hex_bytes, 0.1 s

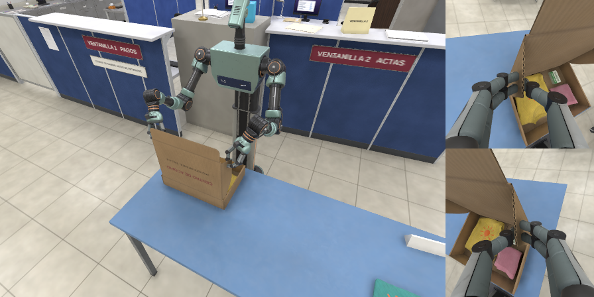R -372 792 965, 10 77 -63, -98 20 9, 0, tips 0 -8 145, 12 6 146, -12 8 146. L 14 792 770, -57 77 -29, -64 -20 74, 0, tips 0 7 145, 12 -8 146, -12 -9 145. Base. Camera 1122, -1 67 74, 100 2 0

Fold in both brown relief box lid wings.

7FD7DF8067F180D88BFFF80080080080080080080080080080681D80C825809781FFF800800800800800800800800800800800800
